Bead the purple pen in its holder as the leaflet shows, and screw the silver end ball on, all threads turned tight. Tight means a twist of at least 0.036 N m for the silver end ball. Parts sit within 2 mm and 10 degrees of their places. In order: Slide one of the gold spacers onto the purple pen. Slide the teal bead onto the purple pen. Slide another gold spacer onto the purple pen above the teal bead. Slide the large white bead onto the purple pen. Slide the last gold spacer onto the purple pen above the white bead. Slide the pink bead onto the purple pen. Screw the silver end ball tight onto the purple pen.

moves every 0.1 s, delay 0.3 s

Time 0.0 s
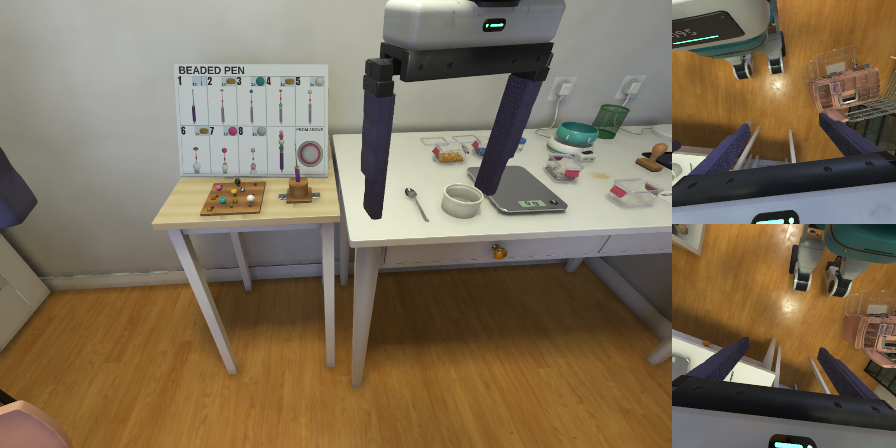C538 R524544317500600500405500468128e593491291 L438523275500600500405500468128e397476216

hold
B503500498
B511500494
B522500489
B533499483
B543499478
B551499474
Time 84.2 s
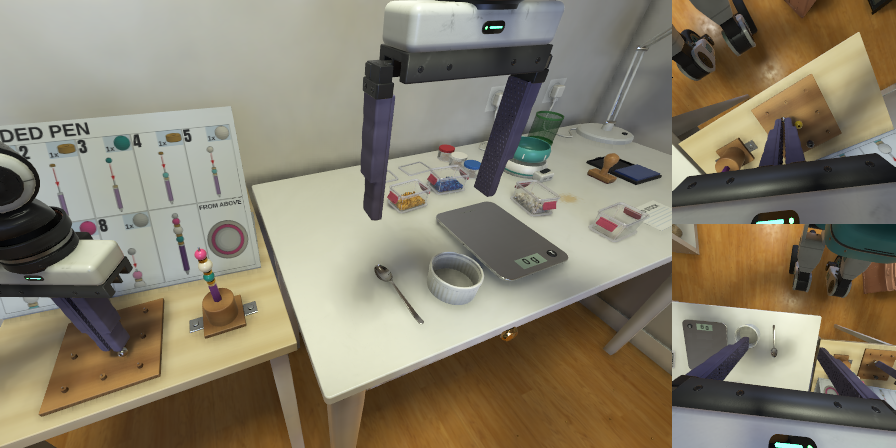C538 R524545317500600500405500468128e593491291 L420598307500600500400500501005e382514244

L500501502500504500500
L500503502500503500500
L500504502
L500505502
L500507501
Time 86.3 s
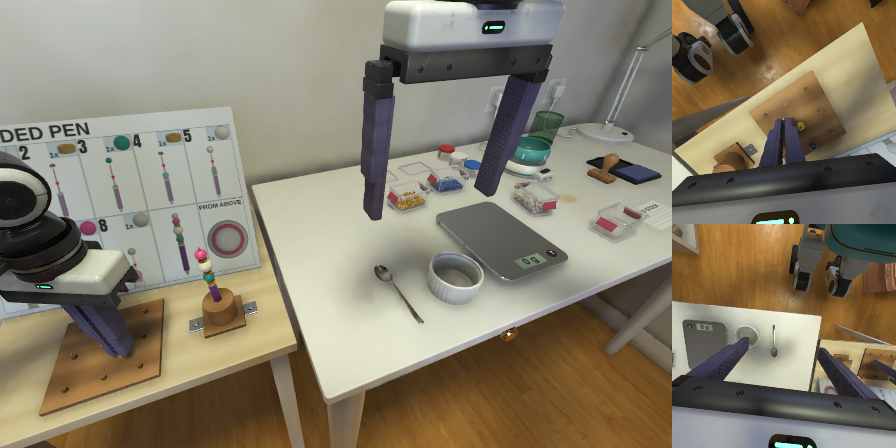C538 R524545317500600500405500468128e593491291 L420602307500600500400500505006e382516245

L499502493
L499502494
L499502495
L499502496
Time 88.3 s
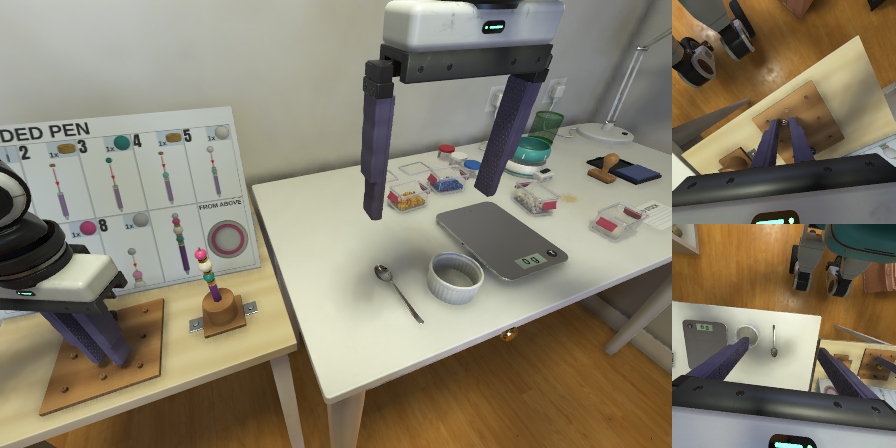C538 R524545317500600500405500468128e593491291 L420600303500600500400500505020e380516242

L500511501
L500511500
L500507500e502499502
L500504500
hold
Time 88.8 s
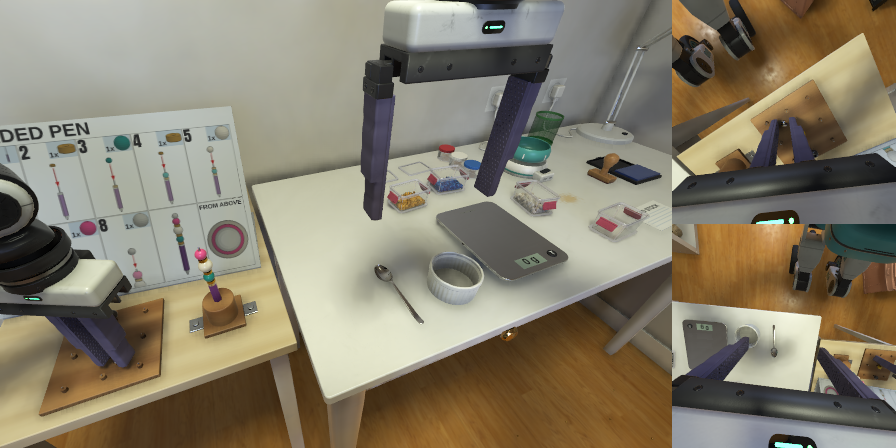C538 R524545317500600500405500468128e593491291 L420603303500600500400500504020e380517242

hold
L500500500500500500496
hold
L500500500500500500496
hold
L500500500500500500496
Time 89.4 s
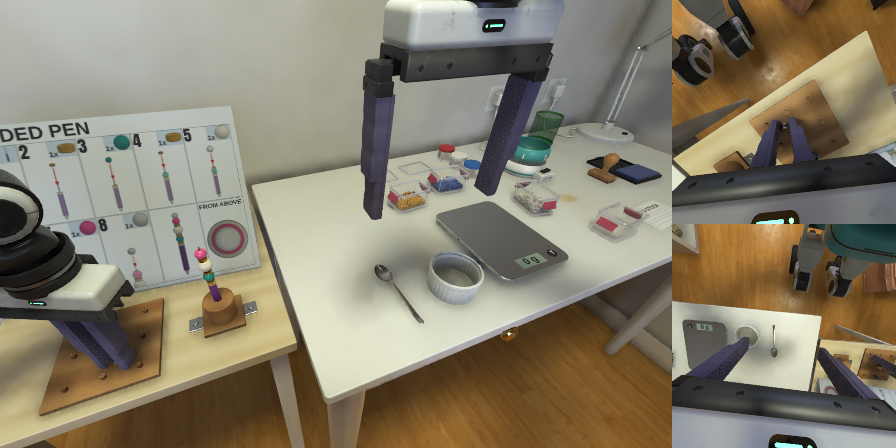C538 R524545317500600500405500468128e593491291 L420604304500600500400500505020e381516243

hold
L500500500500500500497
hold
L500498500500500500497
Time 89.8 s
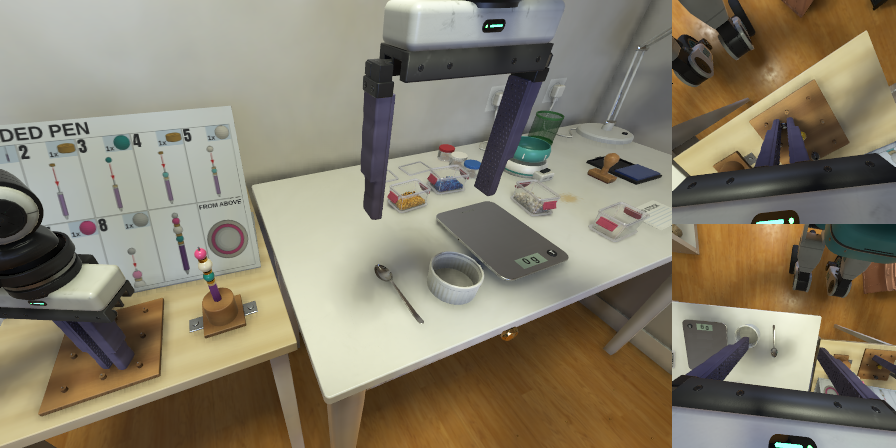C538 R524545317500600500405500468128e593491291 L420605304500600500400500505012e381516243

L500487500500500500497
L501476501500499500497
L503473502500494500497
L504474503500489500497
L506477504500486500497
L507480505500484500497
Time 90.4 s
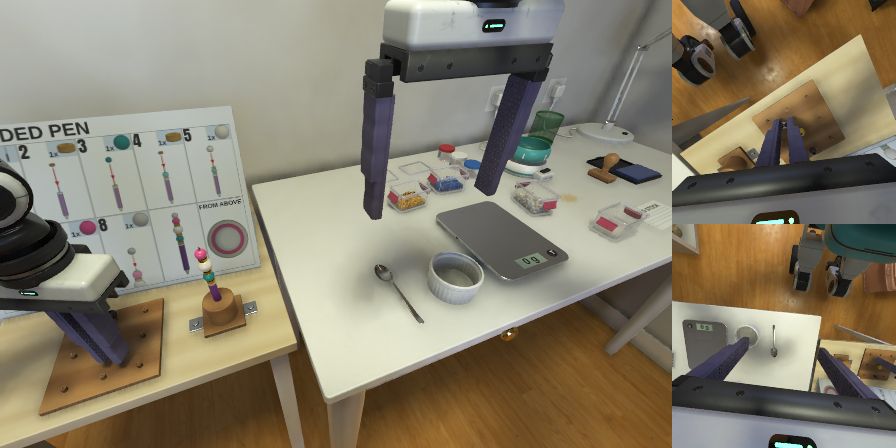C538 R524545317500600500405500468128e593491291 L420599304500600500400500504012e381514242

L508482505499483500497e510487505
L509482506499482500497
L510483507500482500497
L510484507500483500497
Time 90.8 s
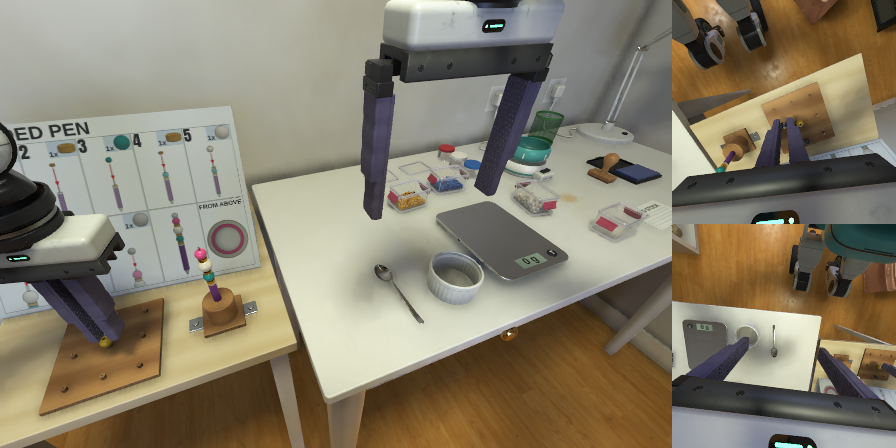C538 R524545317500600500405500468128e593491291 L422590305500600500401500487012e383510242

L511484507500483500497
L512484508500483500497
L512485508500483500497
L512486508500483500497e514489507
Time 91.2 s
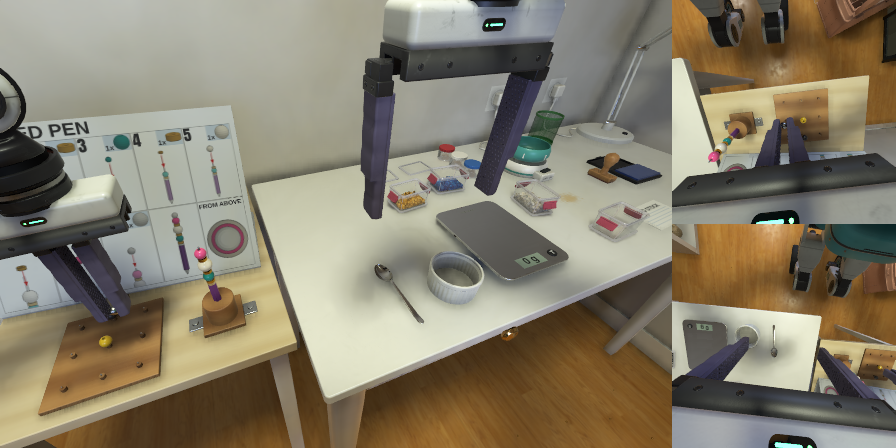C538 R524544317500600500405500468128e593491291 L427581308500600500410500457012e388505245

L512487509500483500497e515489507
L513487509501483500497
L513487509501483500497
L514487509500483500497
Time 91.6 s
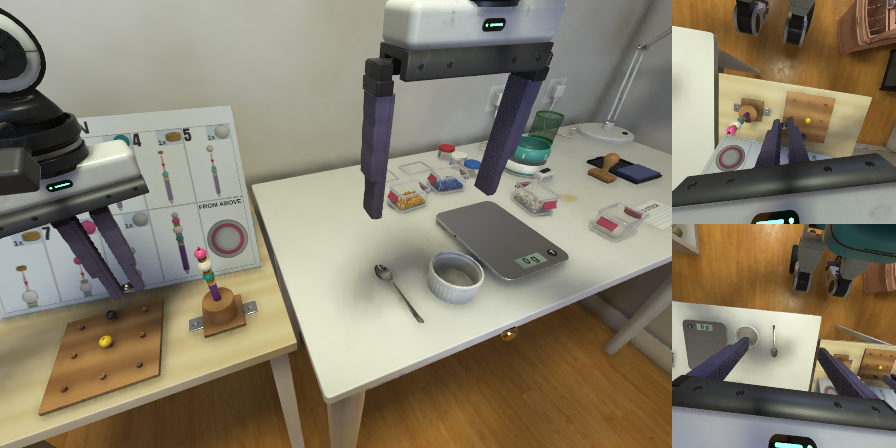C538 R524544317500600500405500468128e593491291 L432574312500600500424500434012e393500248

L514487509500483500497
L514488509500483500497
L513488510500483499497
L514488510501483499497e517492506
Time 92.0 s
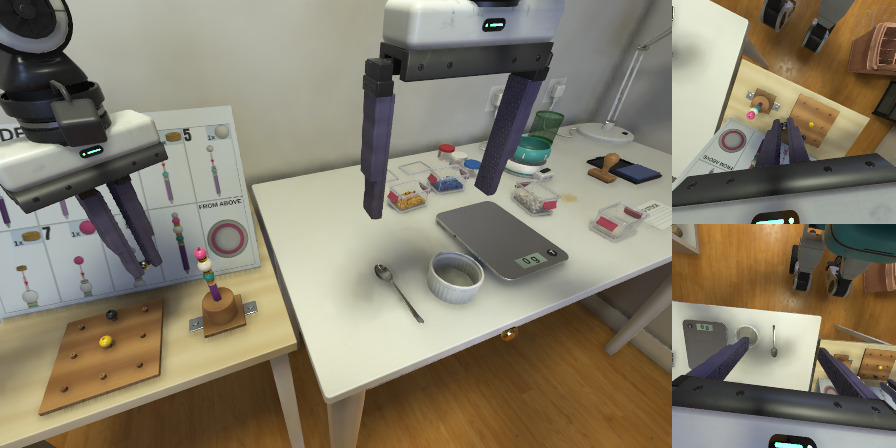C538 R524544317500600500405500468128e593491291 L438568316500600500445500417012e400497252

L514488510501483500500e519491506
L514490510500483500497
L514498509500487500497
L512505508500492500497
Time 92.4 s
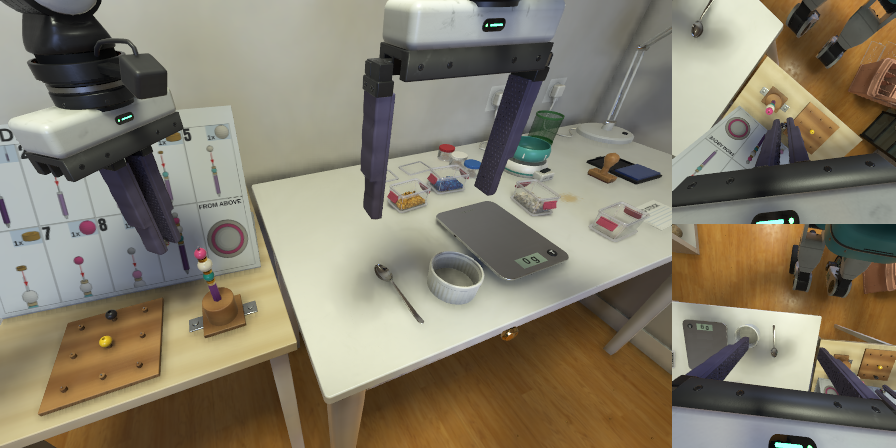C538 R524544317500600500405500468128e593491290 L445562320501600500469500405012e407494255

L507506505500496500500
L502504502
hold
hold
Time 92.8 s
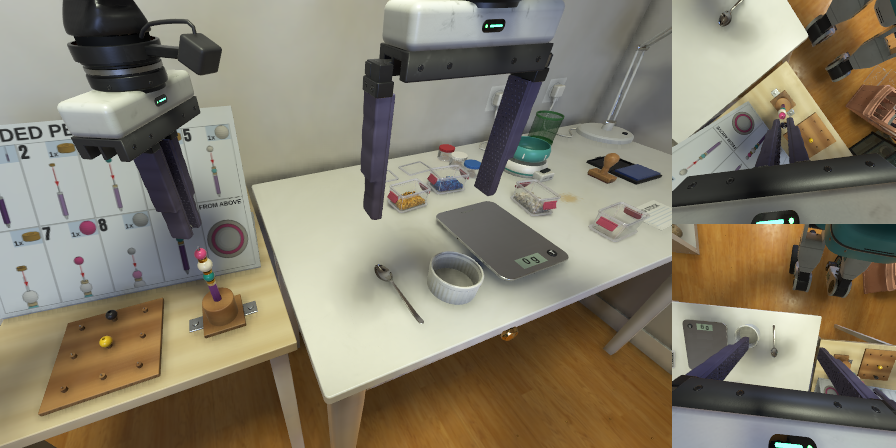C538 R524545317500600500405500468128e593491291 L451561324500600500489500401012e414494258

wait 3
L500501500
L500504500
L500506500
L500505500
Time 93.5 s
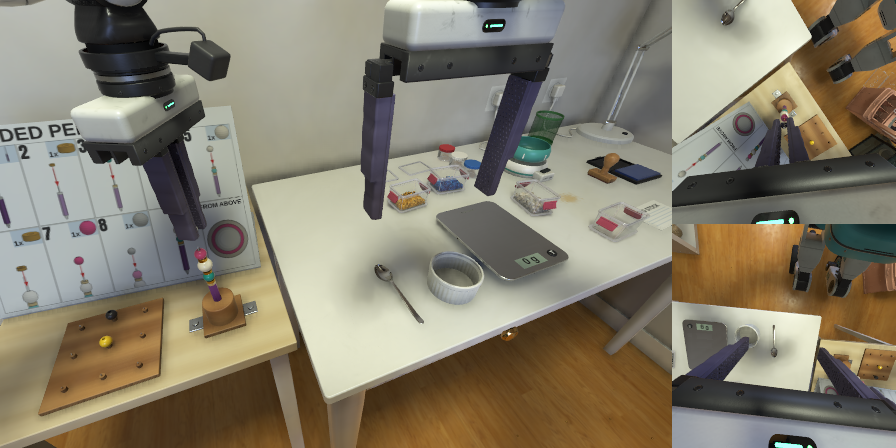C538 R524545317500600500405500468128e593491291 L451562325500600500490500401012e415494259

L499505500
L499506500
L500506500
L500506500
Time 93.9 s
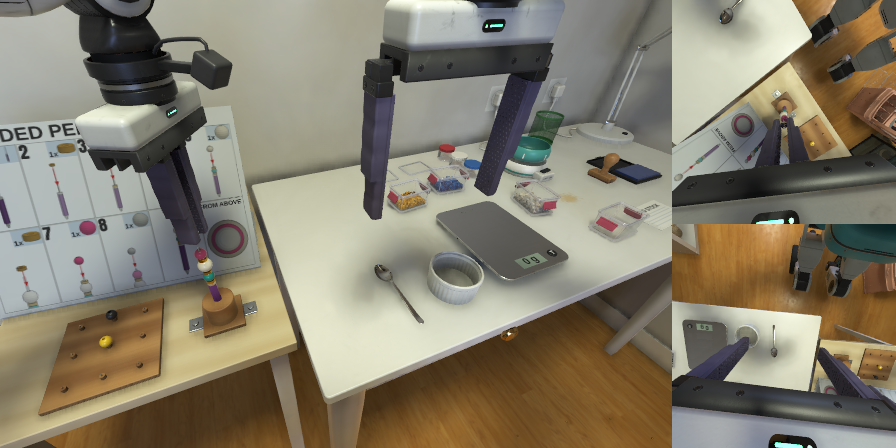C538 R524545317500600500405500468128e593491291 L451564325500600500489500401012e414495259

L500505500
L500505500
L500506500
L500506500
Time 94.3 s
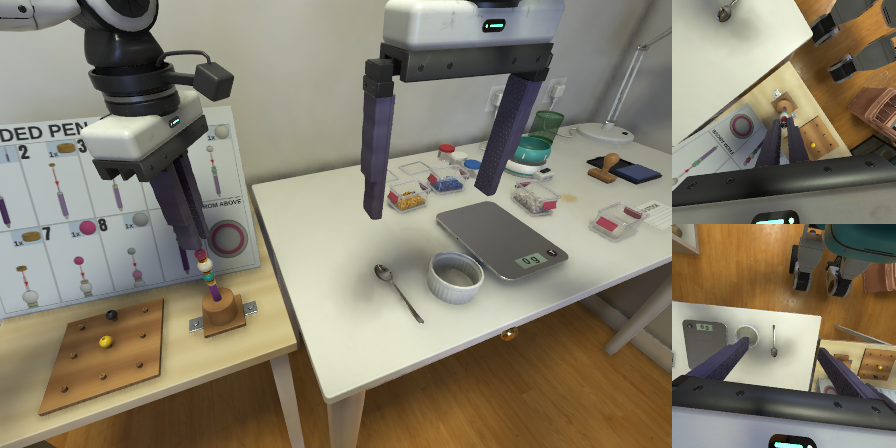C538 R524545317500600500405500468128e593491291 L451566325500600500489500401012e414496260

hold
L500500500
hold
L500500500500500500497
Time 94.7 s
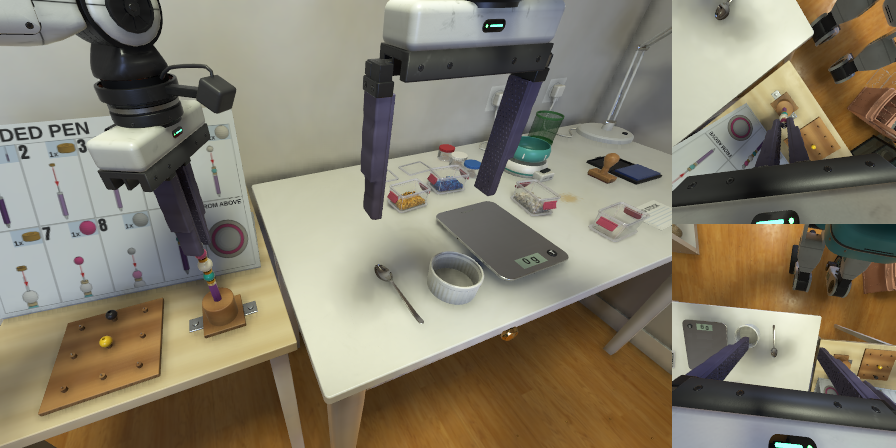C538 R524545317500600500405500468128e593491291 L451569325500600500490500401012e413496260

L500500500500500500497
L500500500500500500497
L500500500500500500497
L500500500500503500497
L500500500500521500497
L500500500500540500497
L500500500500547500504e495508503
L500500500500548500500
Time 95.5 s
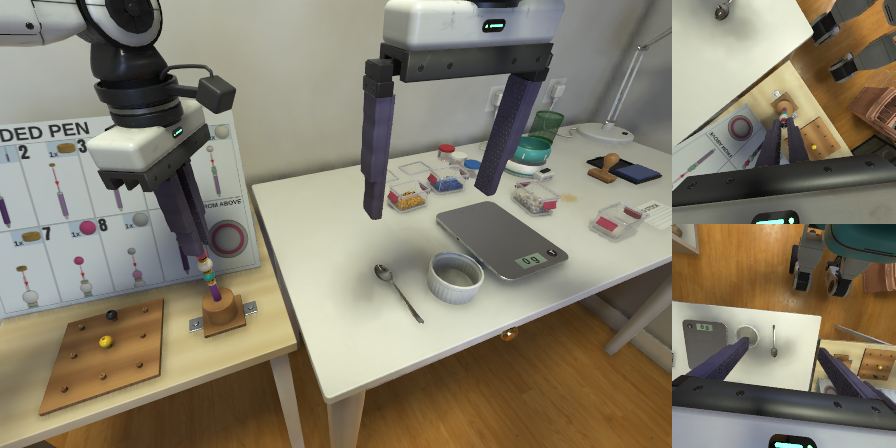C538 R524545317500600500405500468128e593491291 L451569325500600500488500401012e413497260

L500500500500549501500e497508503
L499500500500549501500
L500500500500549500500e497507502
L500500500499549500500
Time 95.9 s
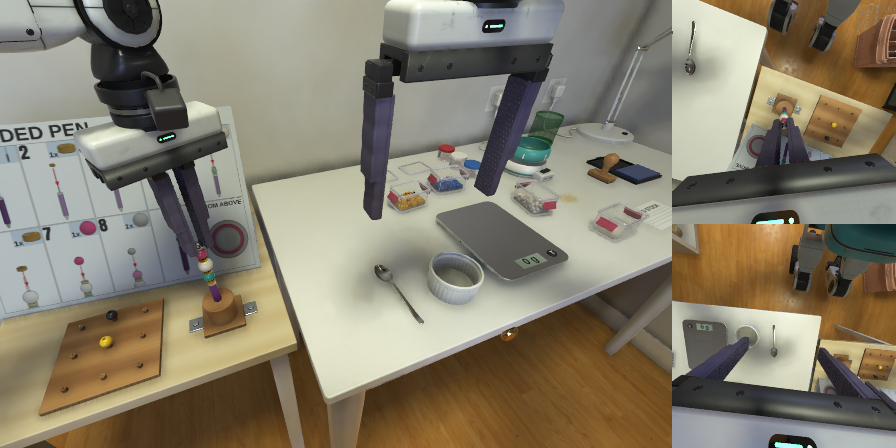C538 R524545317500600500405500468128e593491291 L451569325500600500428501430012e410501261

L500500499500549501500
L500500500500549500500e497506502
L500500500500549500500
L500501500500549500500
